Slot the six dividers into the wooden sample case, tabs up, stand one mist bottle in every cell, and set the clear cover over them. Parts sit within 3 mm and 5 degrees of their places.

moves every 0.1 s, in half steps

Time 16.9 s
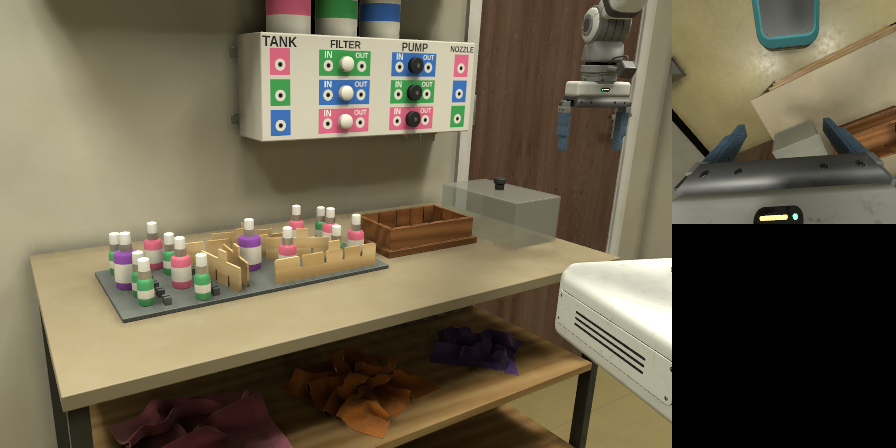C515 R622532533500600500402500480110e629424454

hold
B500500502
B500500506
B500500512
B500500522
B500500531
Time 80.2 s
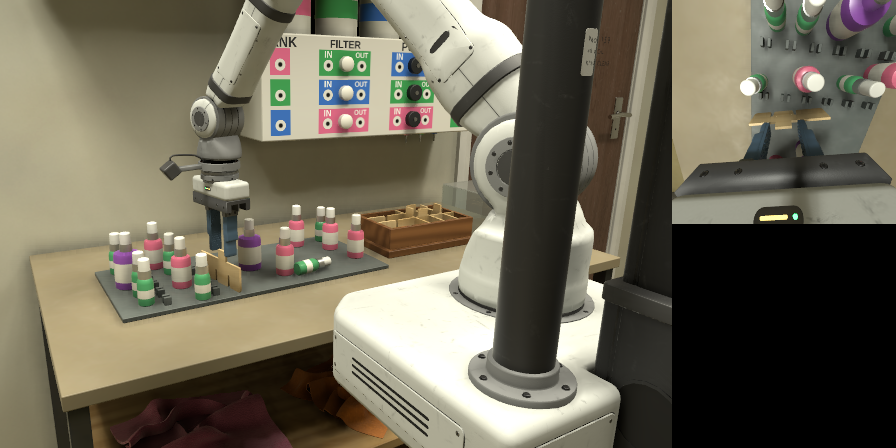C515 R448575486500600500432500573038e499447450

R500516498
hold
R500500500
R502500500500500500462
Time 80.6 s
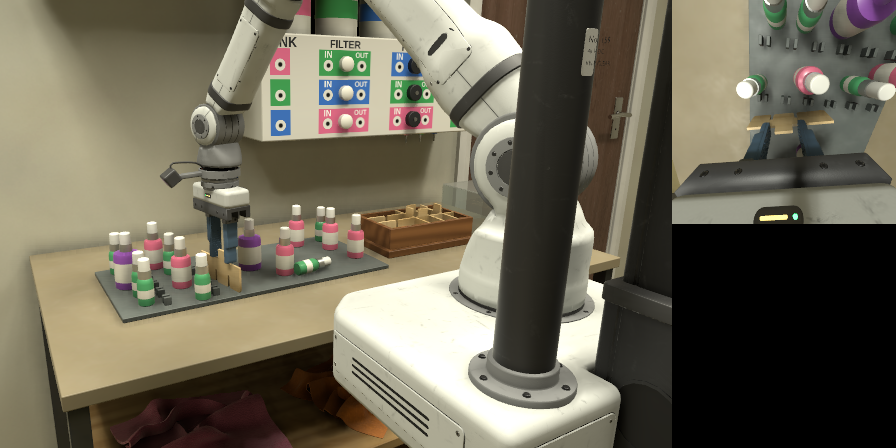C515 R448577486500600500432500573038e498448450

hold
hold
hold
hold
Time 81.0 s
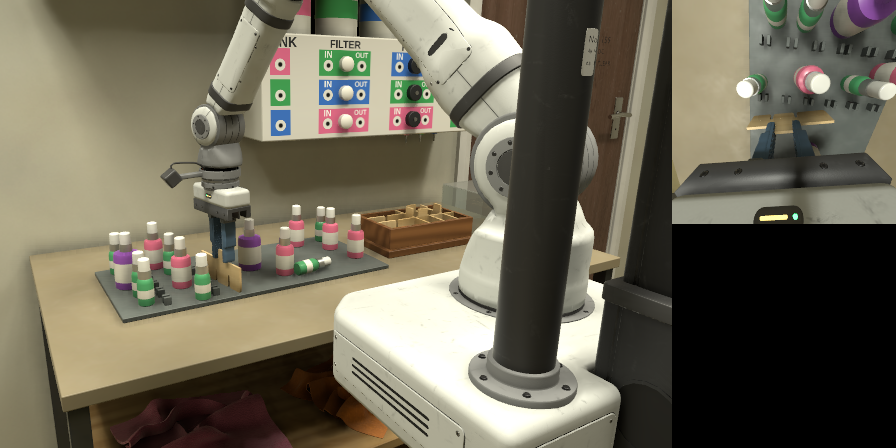C515 R448578486500600500432500573023e498448450

hold
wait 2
R500476500
R500448500
R500418500
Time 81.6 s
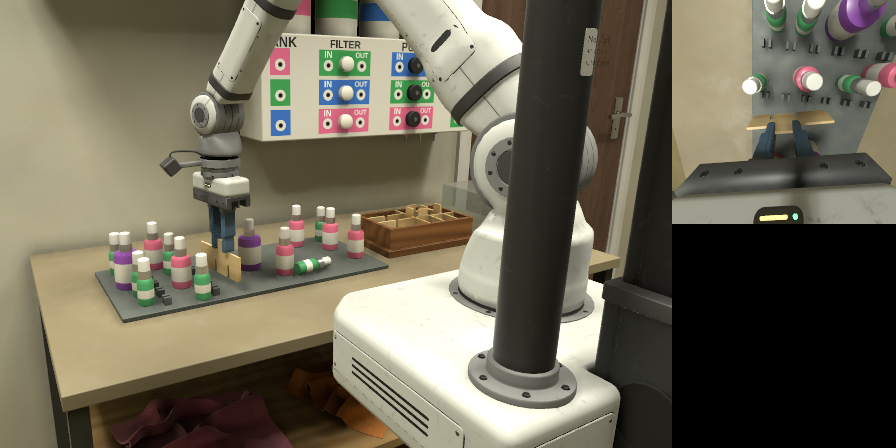C515 R448571486500600500432500573023e500446449

R502404504500498500500
R515406517498492498500
R534422532498482498500
R555446548500462500500
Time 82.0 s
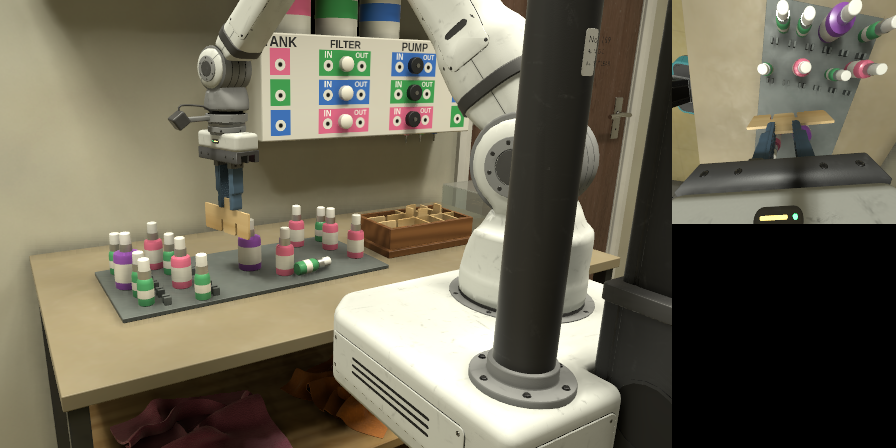C515 R452553490500600500425500566023e509438445

R570466561500446500500
R574484565500436500500
R570494563500432500500
R564500558500430500500
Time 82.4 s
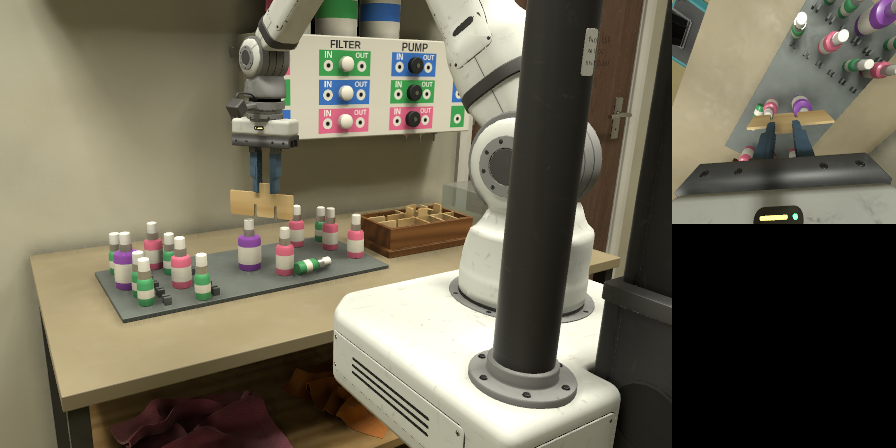C515 R467550503499600499404499527023e517435448

R560500554500430498500
R556502552500430498500
R553502549500430500500
R553502547500430500500
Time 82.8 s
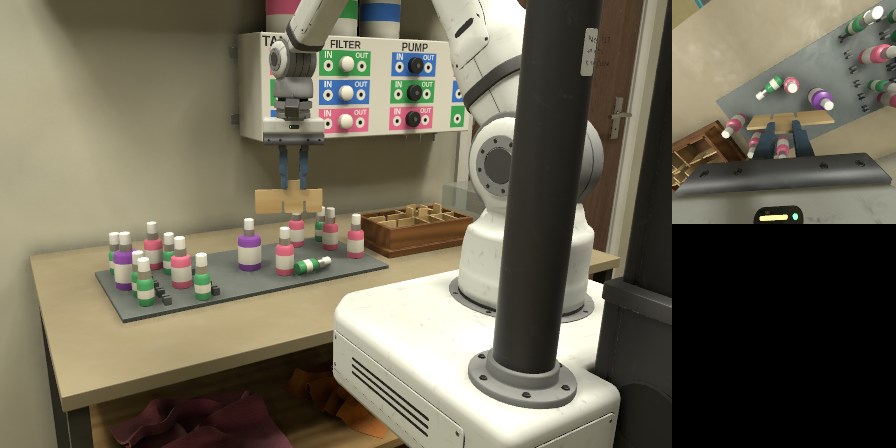C515 R478551514500600499402499478023e522436453

R553500547500430500500
R553500547500430500500
R551500547500432500500
R551500545500432500500
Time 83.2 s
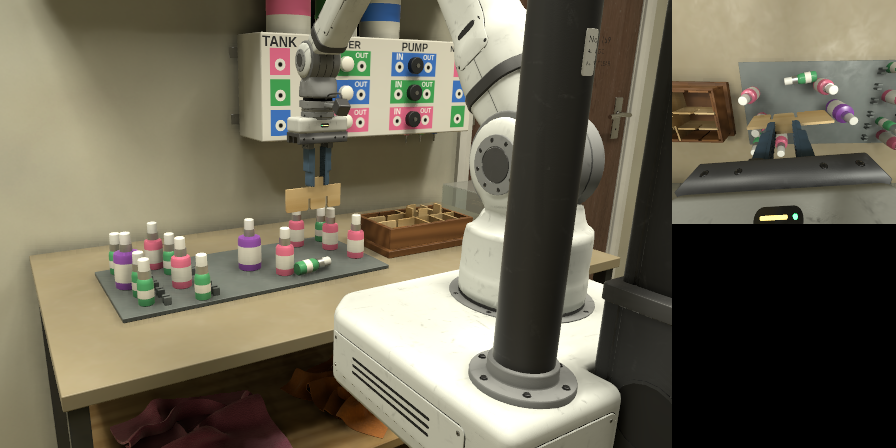C515 R487551522500600499420499440023e526437458

R551502545500430500500
R553502547500430500500
R553500549500430500500
R553500549500430500500
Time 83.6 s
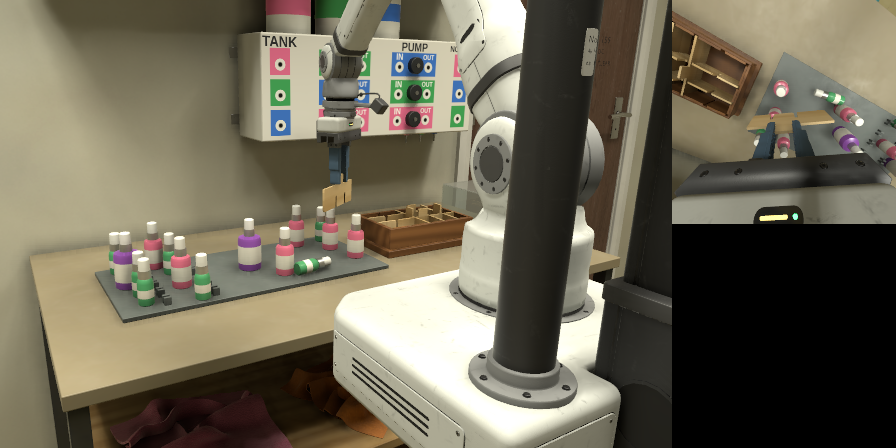C515 R499551533500600499463499407023e530439463

R555500550500430500500
R560502552500430502500
R562500554500430502500
R566502558502432500500
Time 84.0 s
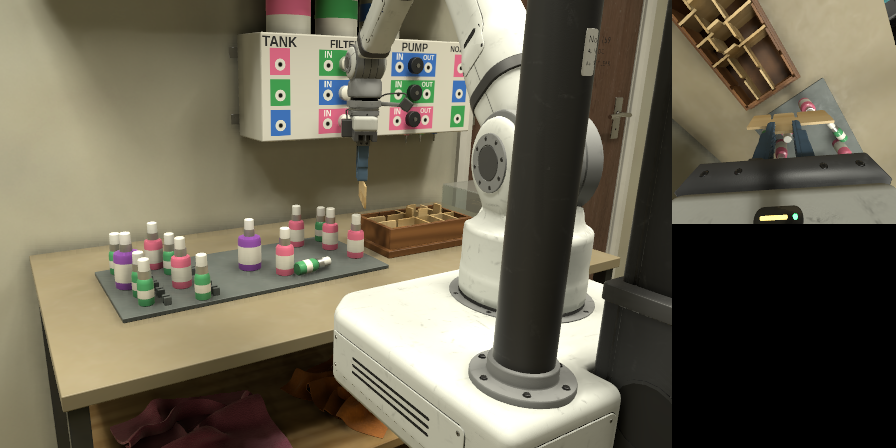C515 R511551544499600499512499401023e535442469

R570506563502432500500
R572514565500438500500
R568524562500448500500
R549530545500468500500
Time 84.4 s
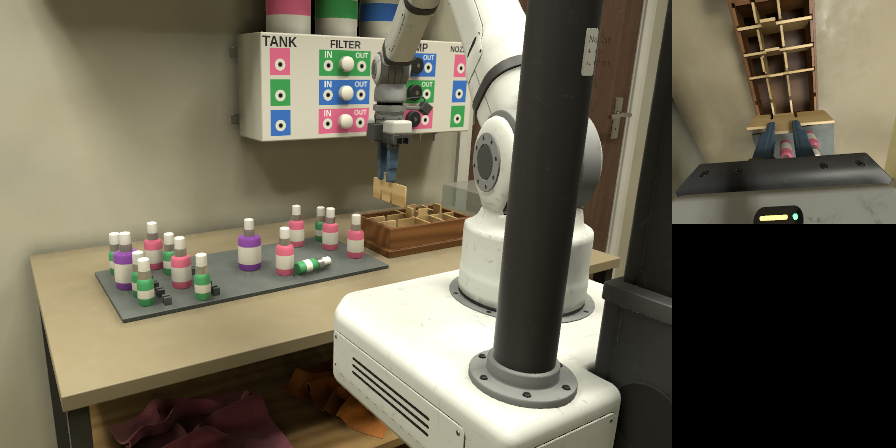C515 R525555557500600499549499413023e541448478

R530528526
R513518511
hold
hold
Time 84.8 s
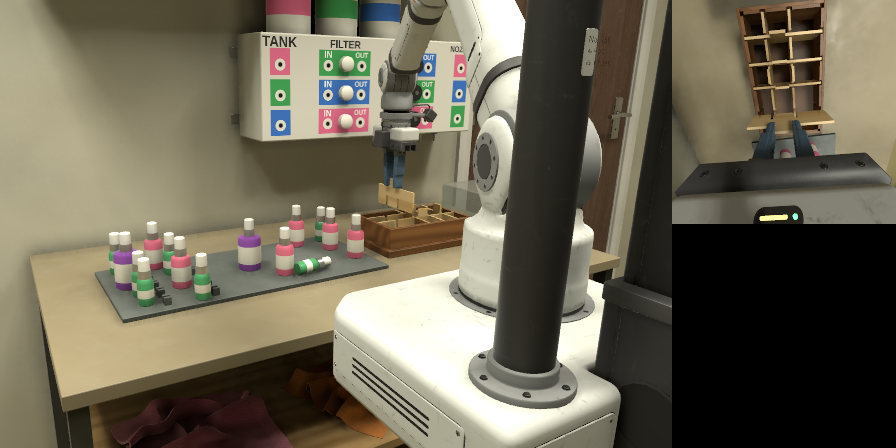C515 R528558559500600499551499414023e542452481

hold
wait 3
R498516496
R496532496
R496538496
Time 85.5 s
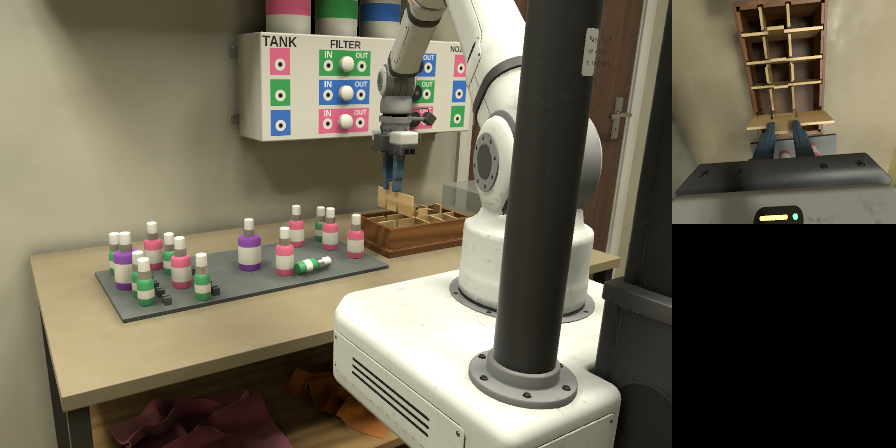C515 R527561559500600499551499414023e542453482

R498532498
R500526498
R500526500
R500528500
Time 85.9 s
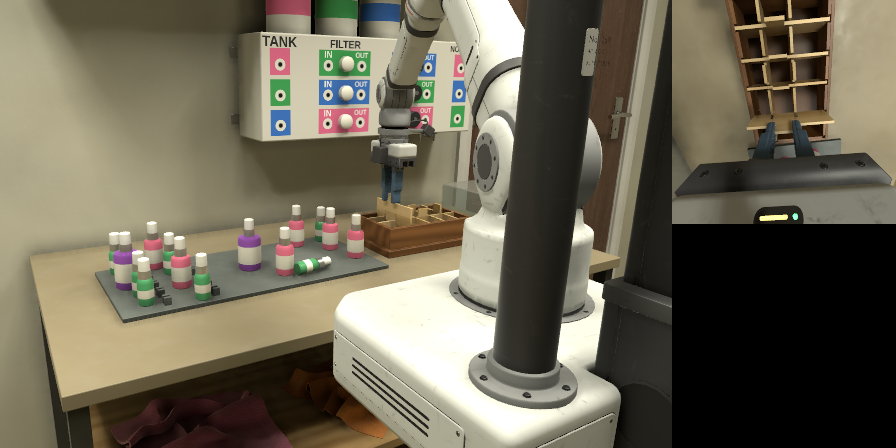C515 R527567558500600499551499414023e541455484

R500530500
R500530500
R500530500
R500524500
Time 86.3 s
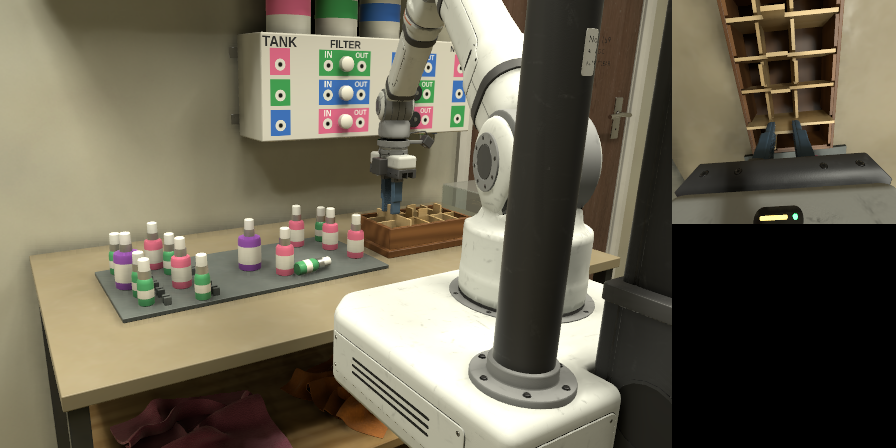C515 R527574558500600499551499414023e541458487

R500516500
R500508500
hold
hold
R500502500500500500510
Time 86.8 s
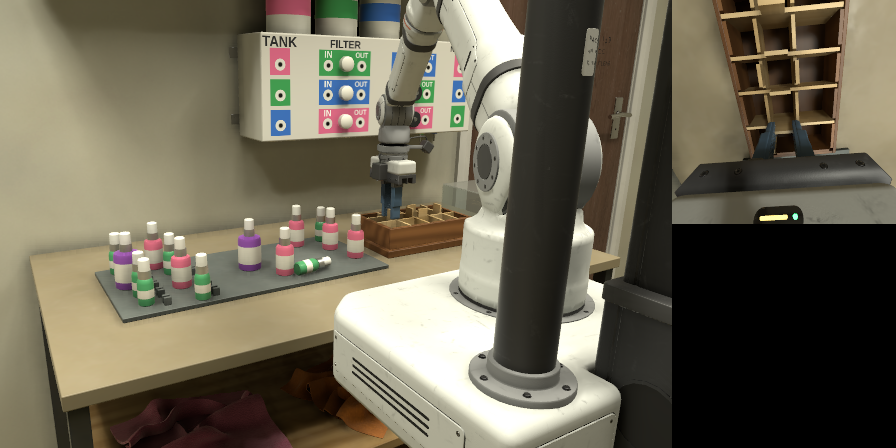C515 R527575558499600499551500414023e541459487

R500502500500500500508
hold
R500502500
hold
hold
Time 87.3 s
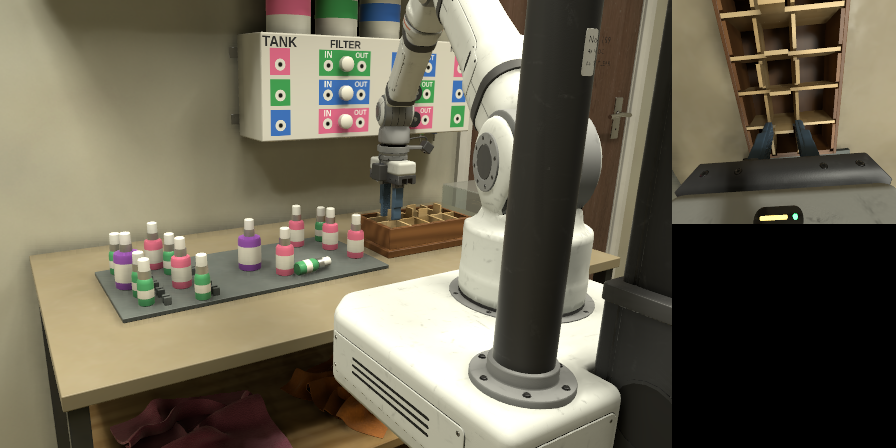C515 R527576558499600499551500414031e541459487

R500478500
R498454500500502500500
R484434499500512500500
R468434496500526500500
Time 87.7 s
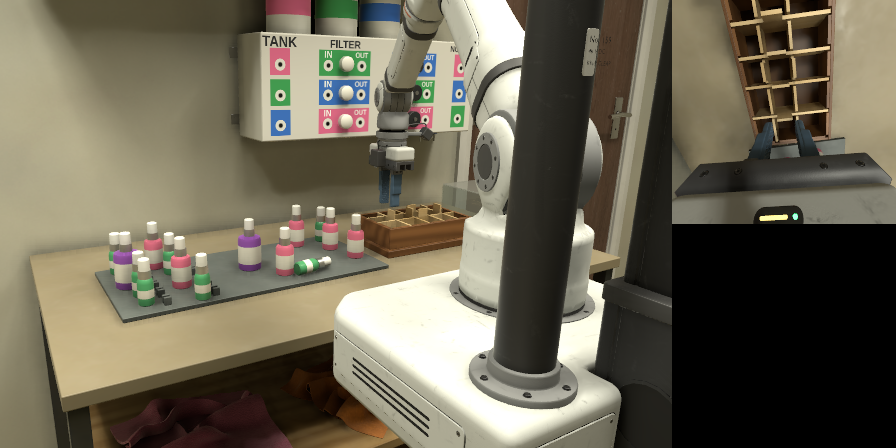C515 R525566558499600499547500412031e541455484

R452448495500544500500
R444466496500558498500
R444480496500566498500
R448490495500568500500
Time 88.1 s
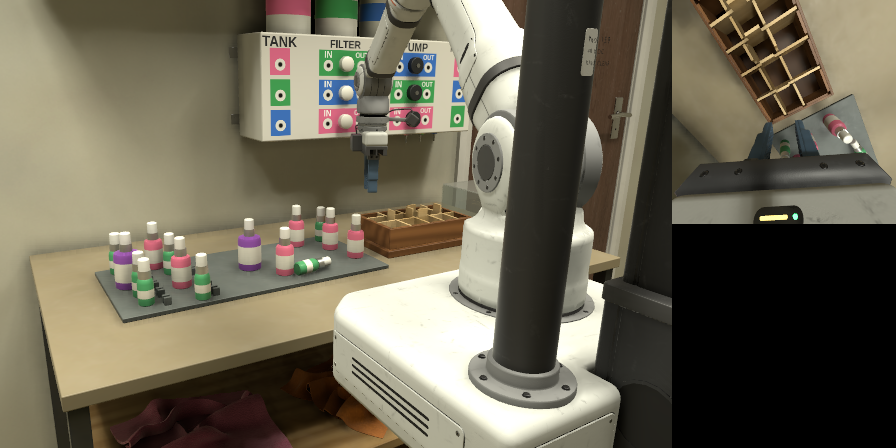C515 R514560557500600499508499400031e536453481

R452494495502570500500
R452498497502570500500
R452502497500570500500
R454504495500568500500
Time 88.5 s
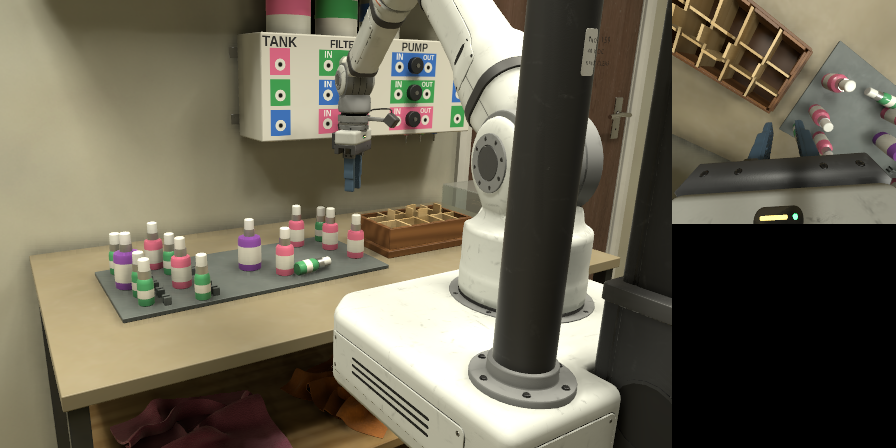C515 R504560557500600500460500408031e531454481

R452506495500568500500
R448508495500568500500
R446516496500566500500
R446520496502558500500
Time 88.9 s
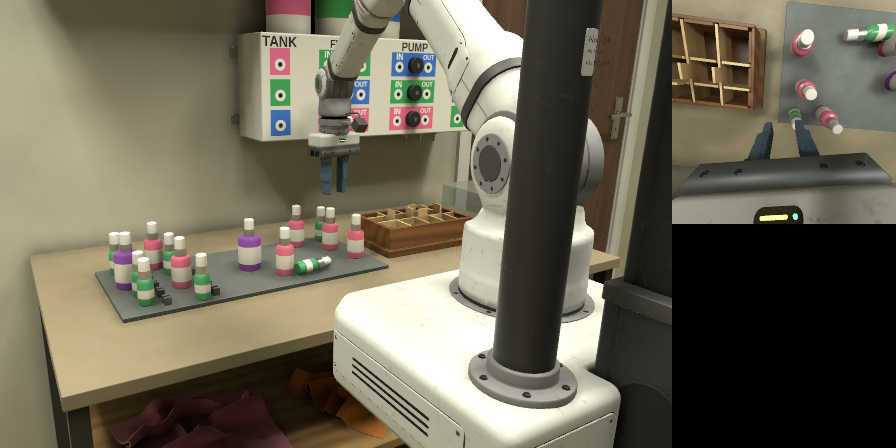C515 R494562555500600500423500436031e526457481

R454524497502540500500
R468526496500522500500
R486520499500510502500
hold
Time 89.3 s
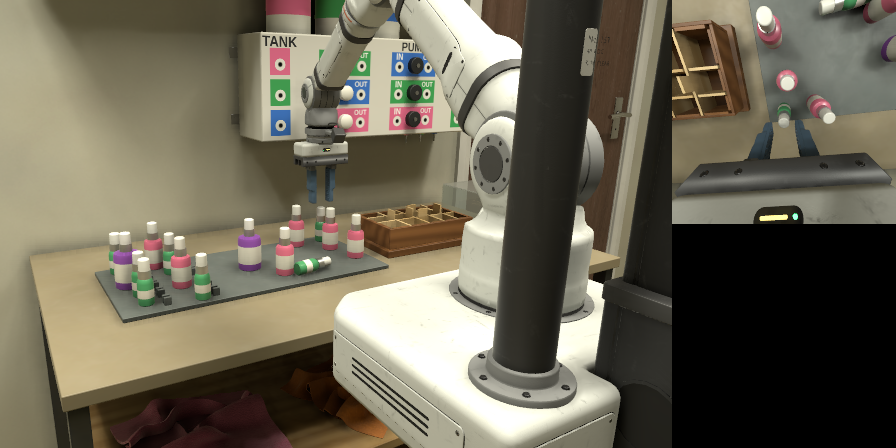C515 R488567555500600500414500449031e522460482

hold
R500498500
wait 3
R498516500
R498532502
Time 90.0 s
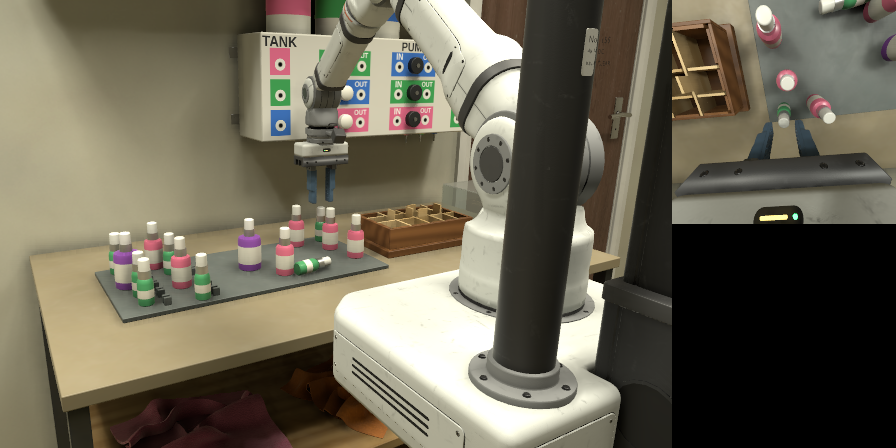C515 R488567555500600500414500449031e521460483

R498538502
R500528500
R502516498
hold
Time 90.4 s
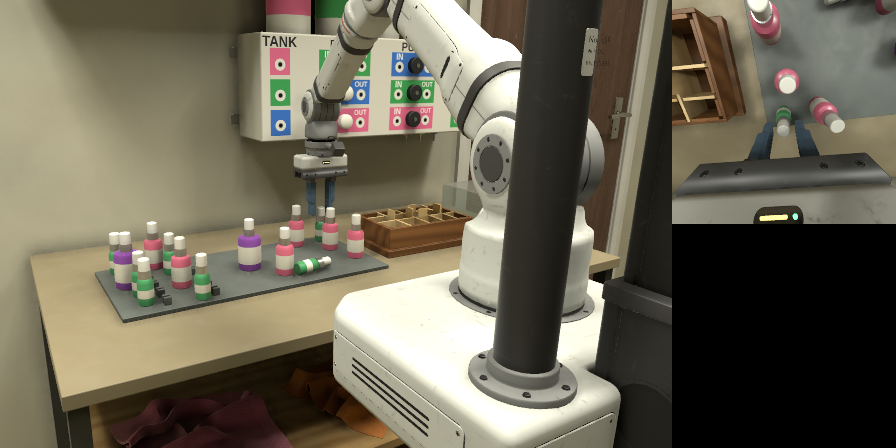C515 R488574555500600500414500449031e521464485

R500500500
R500498500500500498469
hold
hold
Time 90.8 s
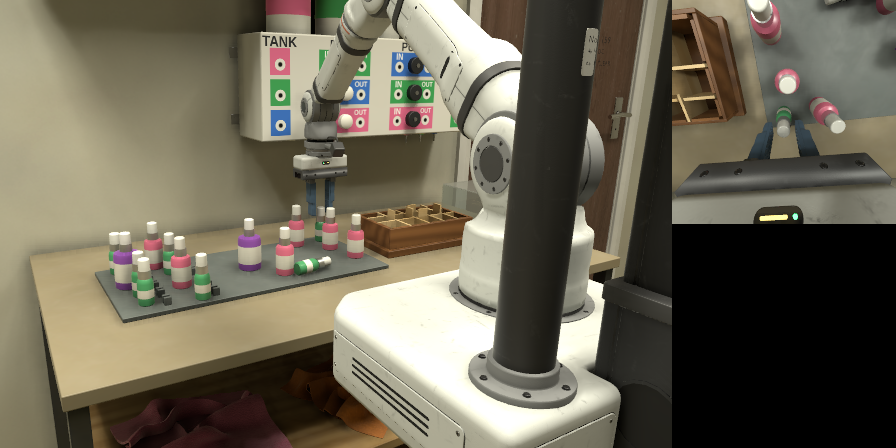C515 R488574555500600500414500449031e520464485

hold
hold
hold
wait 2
R500478500
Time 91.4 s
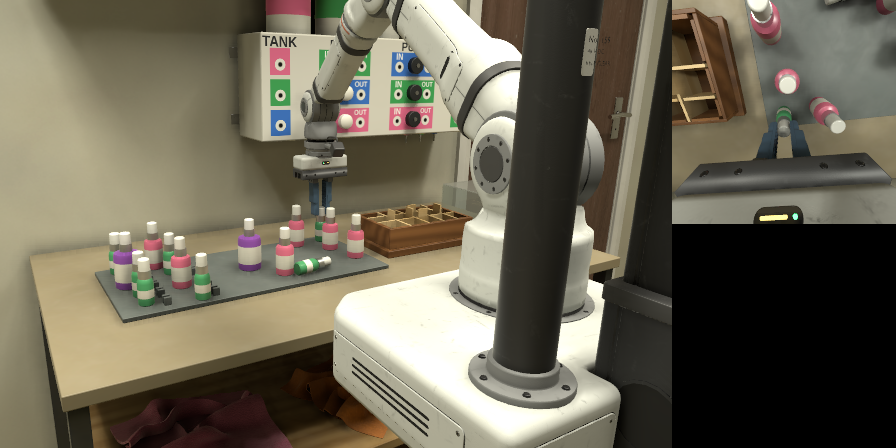C515 R488574555501600500414501449017e520464485

R502454502
R516432507
R537428516
R564434528
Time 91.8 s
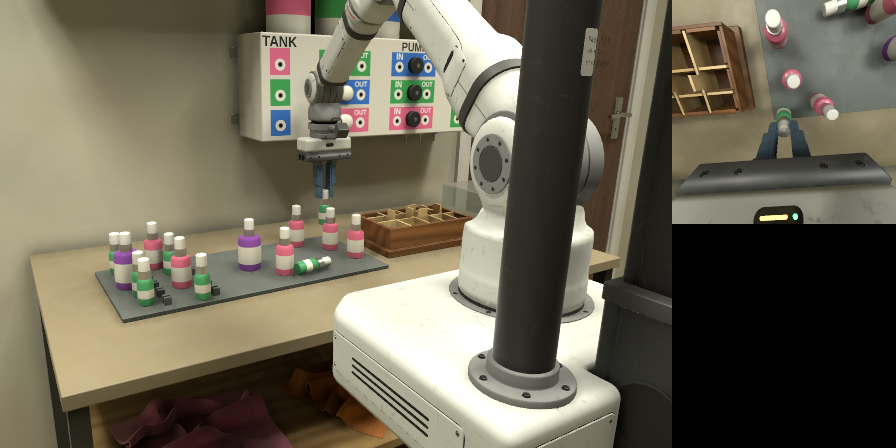C515 R491562557500600500414501448017e523459482

R585448536498500500500
R597464544
R601478545
R603486545
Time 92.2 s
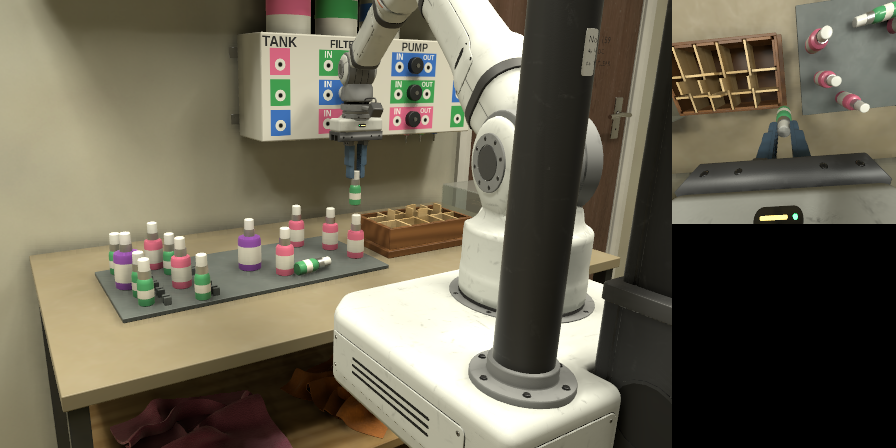C515 R509554565500600499414500448017e533457484

R603486545
R603484545
R603484545500500500500
R603488545
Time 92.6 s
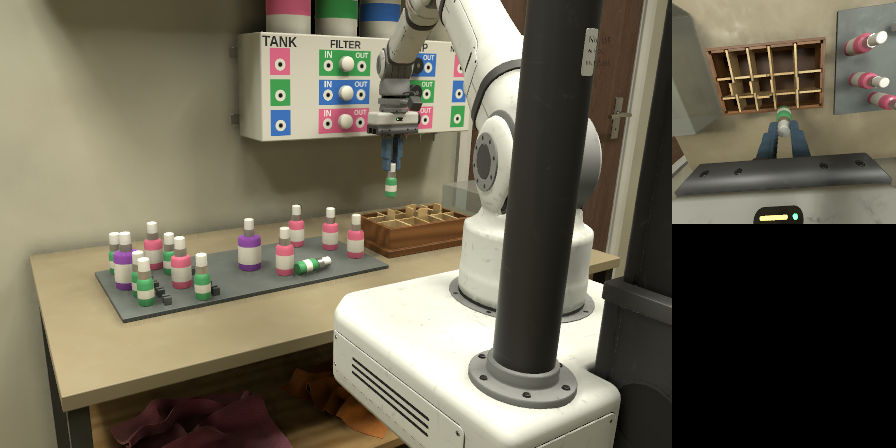C515 R530551575500600499414500448017e543460489

R603492545
R597500542
R587508536
R562518526
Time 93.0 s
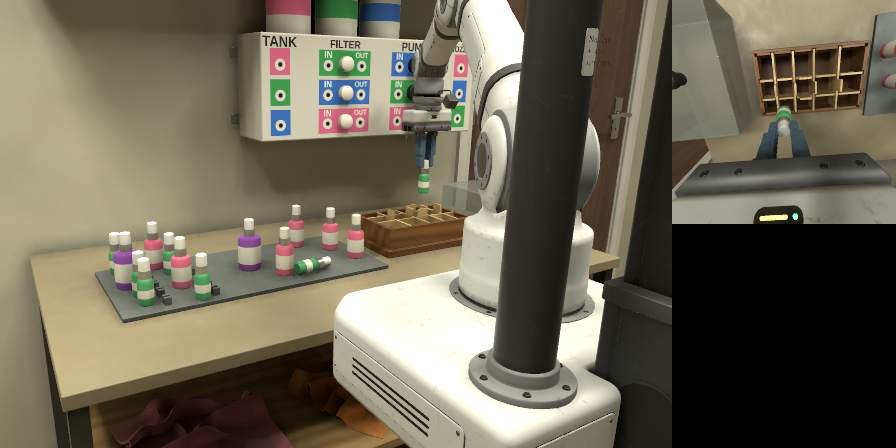C515 R550551583500600499414499448017e553467494

R535522518
R513516507
hold
hold
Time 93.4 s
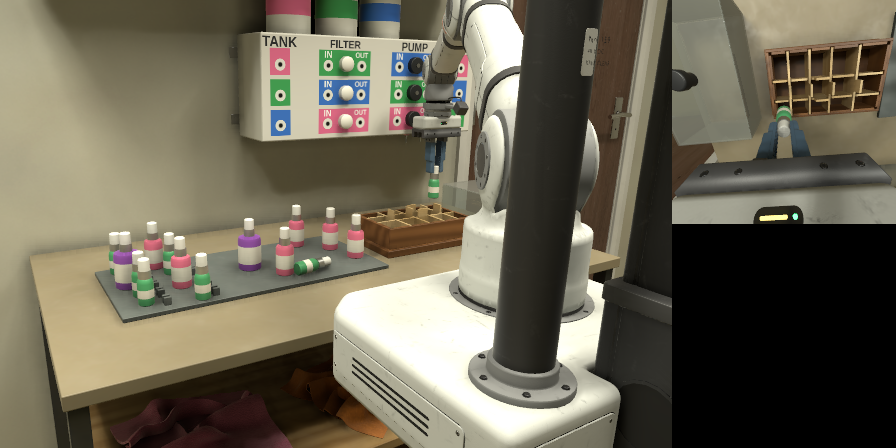C515 R555554586500600499414500448017e555471496

hold
hold
R502500500498500500500
hold
hold
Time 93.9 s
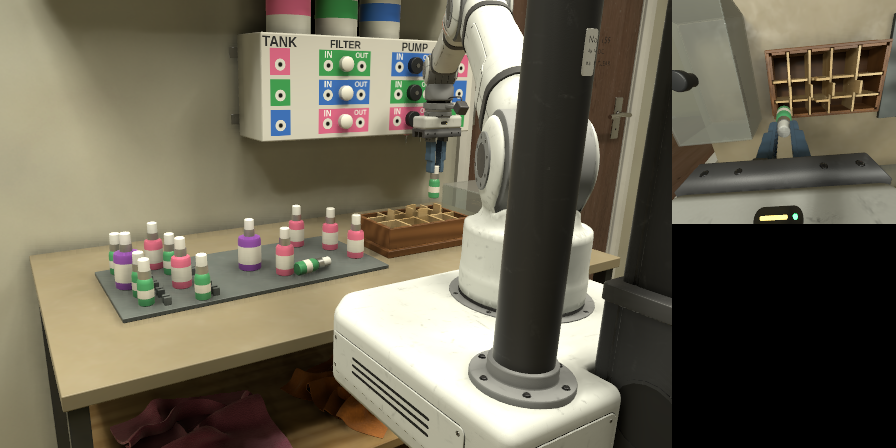C515 R555554586500600499414499448017e555472497

hold
R500510500
R500520504
R500528504
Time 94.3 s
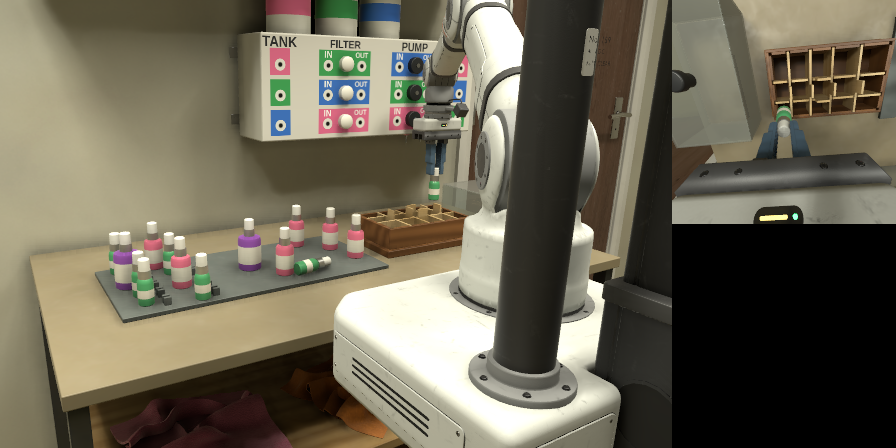C515 R555556586500600499414499448017e555473497

R500526502
R500524500
R500522500
R500522500
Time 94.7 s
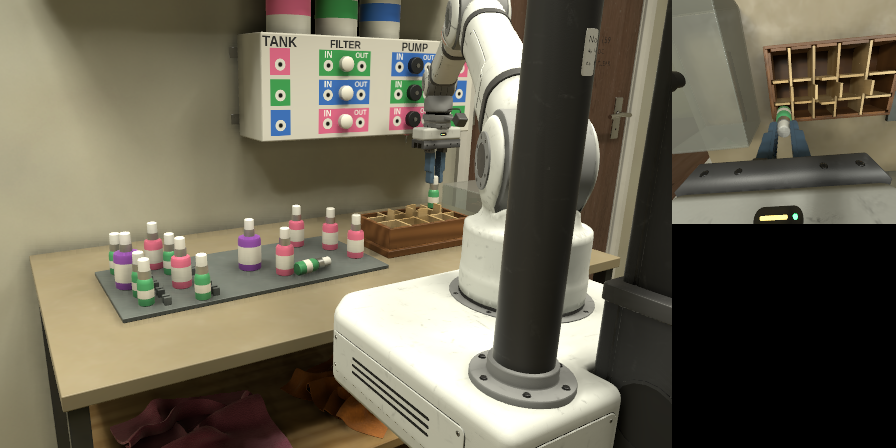C515 R555561586500600499414499448017e555475498

R500524500
R500526500
R500530500
R500528500
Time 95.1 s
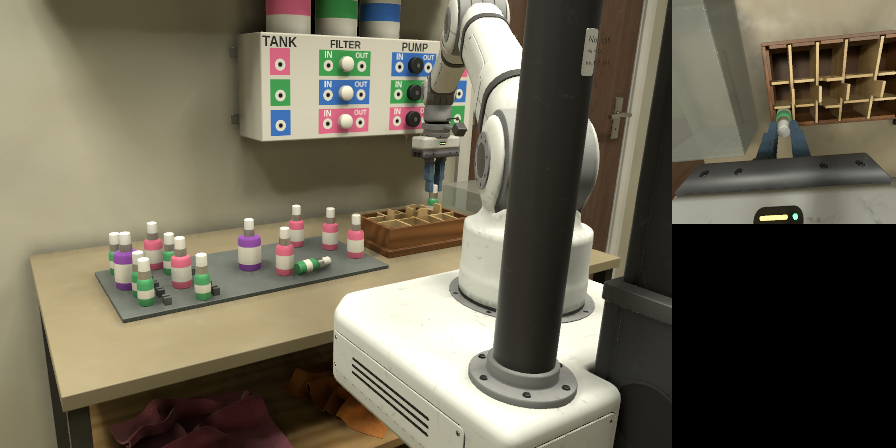C515 R555567586500600499414499448017e555477499

R500526500
R500522498
R500518498
hold
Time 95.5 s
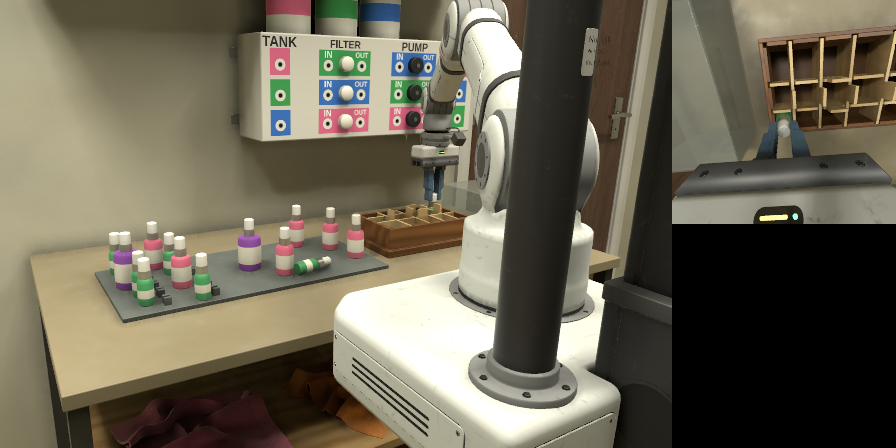C515 R555572586500600499414499448017e555479500

hold
hold
R500502500500500500510
R500502500500500500508
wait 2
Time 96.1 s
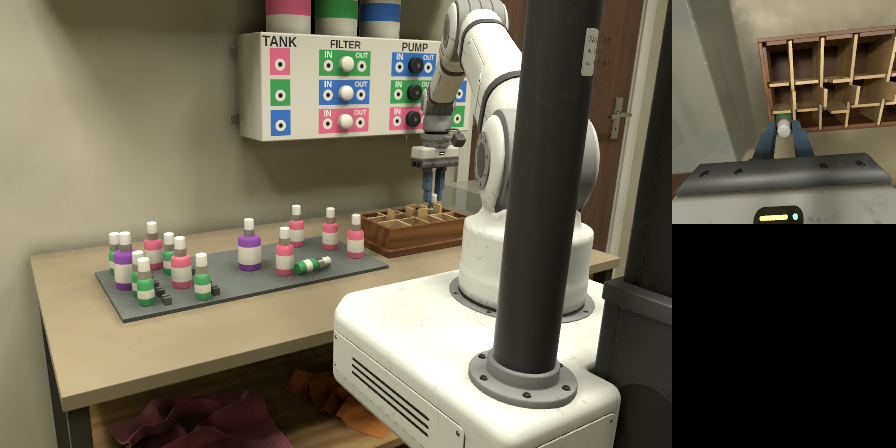C515 R555572586500600498414499448025e555479500

hold
hold
hold
hold
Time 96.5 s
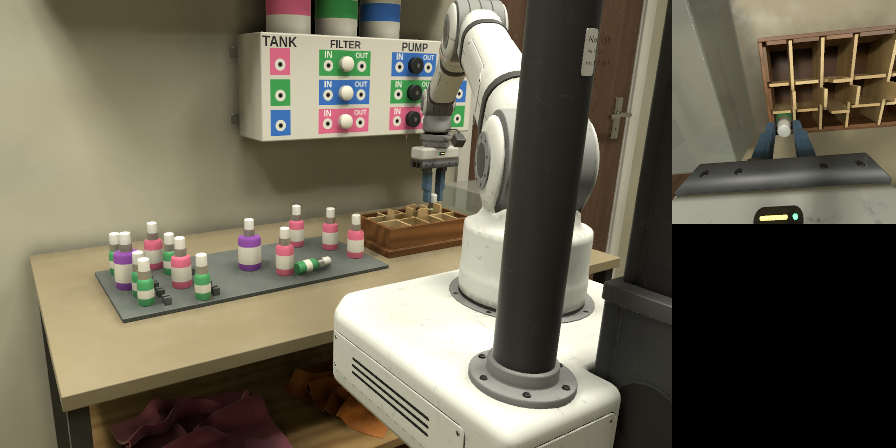C515 R555572586500600498414499448025e555479500

R500474500
R498450498500500500507
R487432485
R470434468
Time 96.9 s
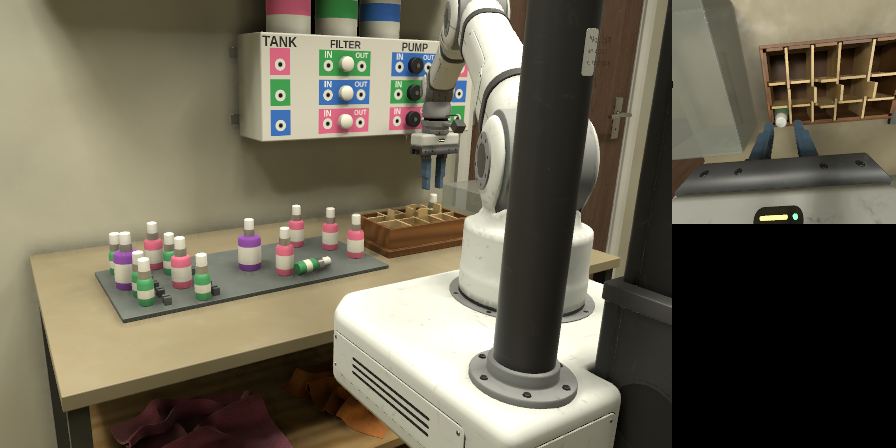C515 R553562584500600499414499448032e555475498

R446444447
R429462429
R420482417
R418496415500500500500
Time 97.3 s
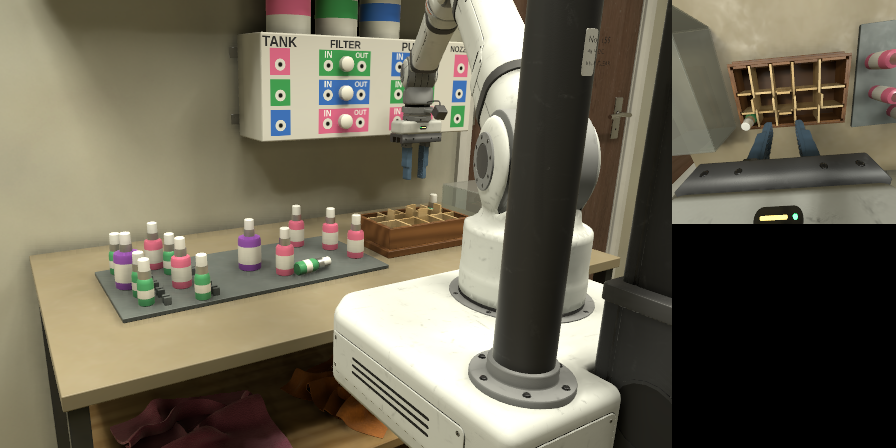C515 R541556572500600499414500448032e548459488

R416502415
R416504415500500500500
R416504415
R418504415
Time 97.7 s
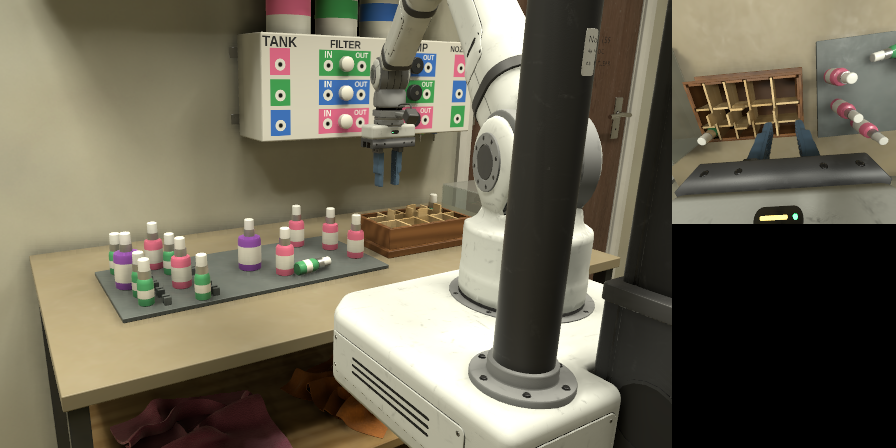C515 R522557553501600499414500448032e540449478

R416502415
R416502415
R416504415500500500500
R418504417
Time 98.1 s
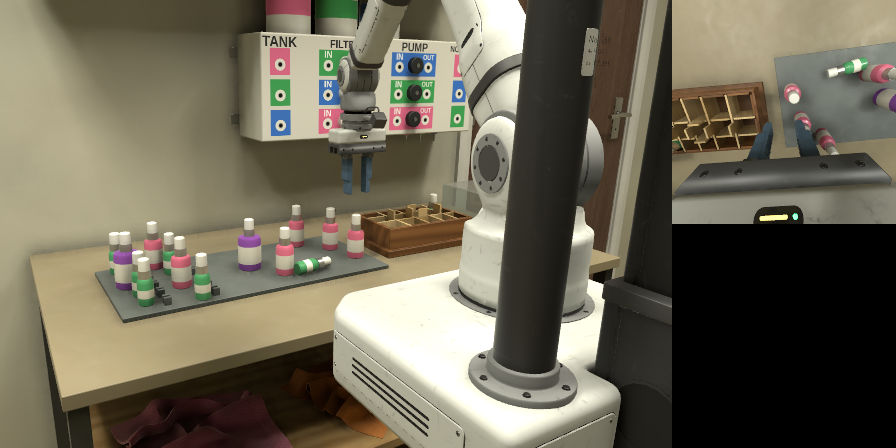C515 R505558535501600500414501449032e533442468

R418504415
R418504415
R416502415500500502500
R416504415
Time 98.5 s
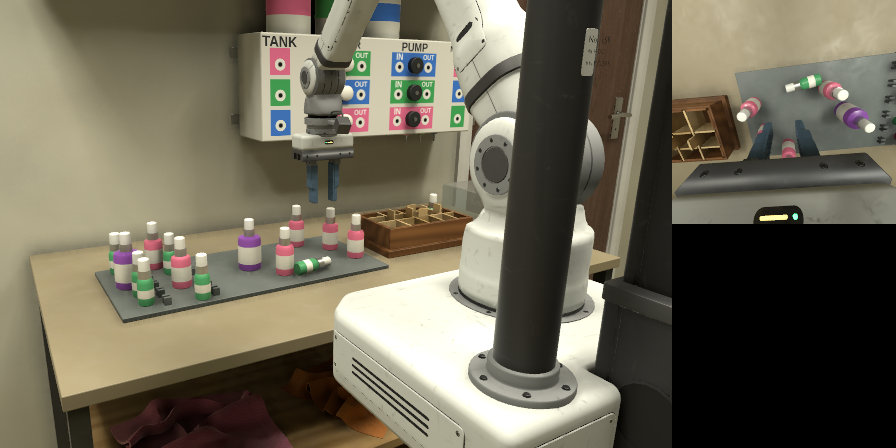C515 R488558518500600500414500449032e525438460

R416502415
R416504415
R416504417
R418504417
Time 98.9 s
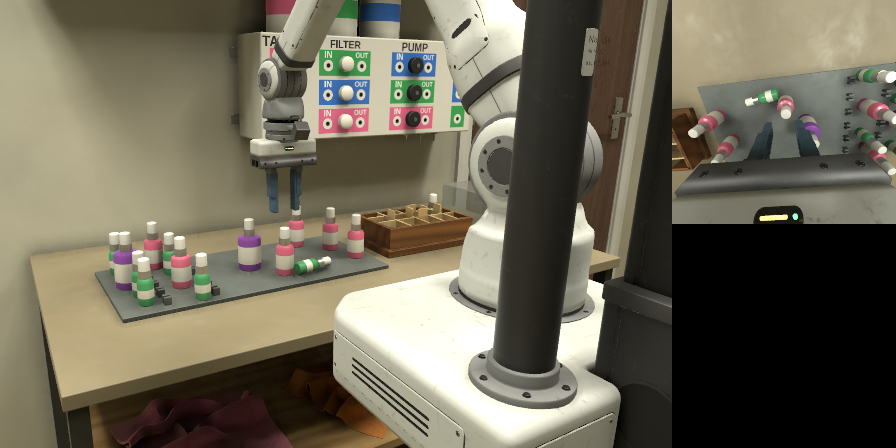C515 R471559501500600500414500449032e518437452

R418504415
R416504415
R416504415
R418506417
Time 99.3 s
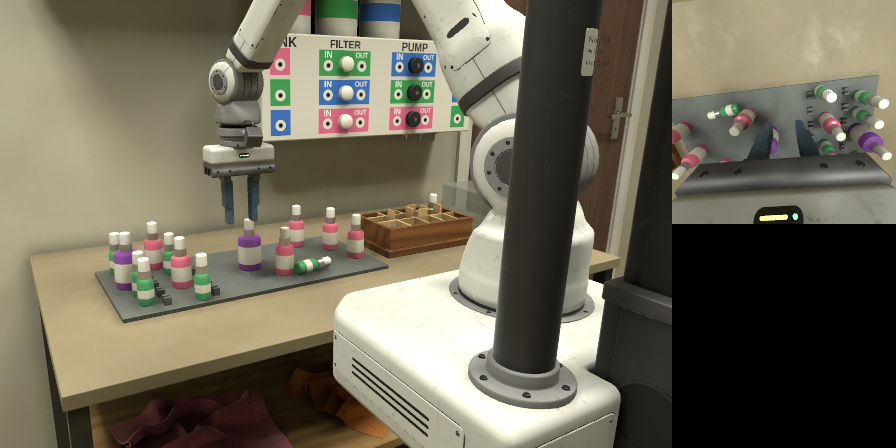C515 R455560483500600500414500449032e510437444

R423516421
R431526430
R451530451
R472528472500500502500
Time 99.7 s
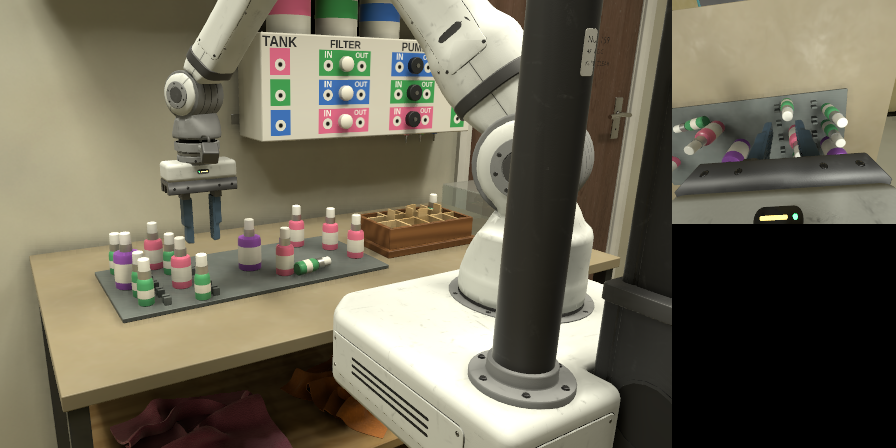C515 R442565471501600500414500449032e501440439

R489518489
R498508496
R500502500500500500500
hold
hold
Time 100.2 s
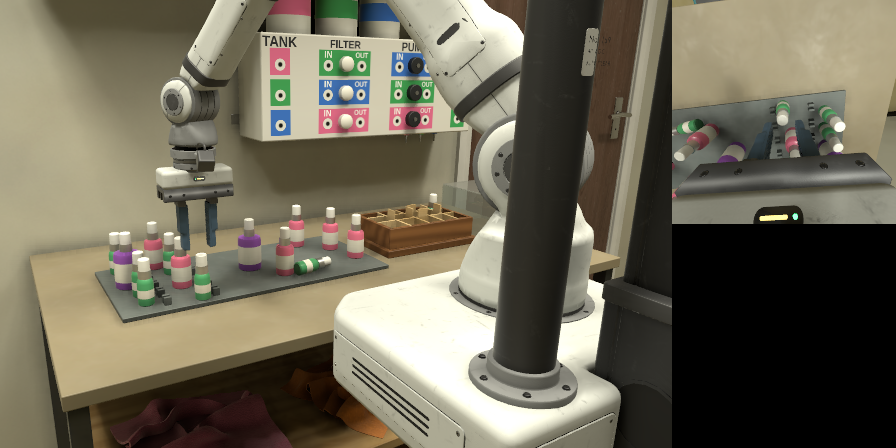C515 R442567470500600500414500449032e499442439

hold
hold
R504514498
R506528496
R506532496
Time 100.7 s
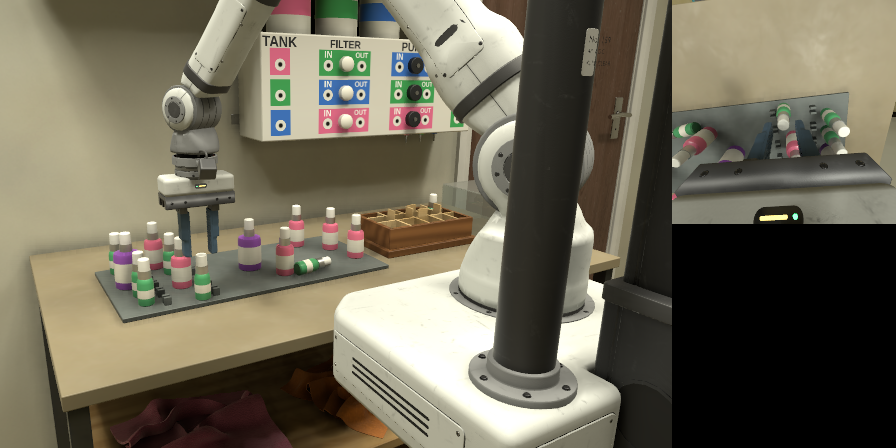C515 R442571469500600500414500449032e498443440

R502526498
hold
R500506500
hold
R500498500500500500468
